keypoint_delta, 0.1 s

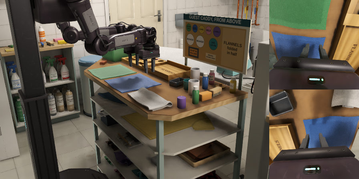R 66 448 1542, 0 100 -1, -87 -1 -49, 34. L -23 449 1699, 0 100 0, 87 0 49, 34. Base. Camera 528, -1 34 94, 100 4 0

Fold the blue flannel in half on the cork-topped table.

R505510498 L507510500501500500501500500 B500500500
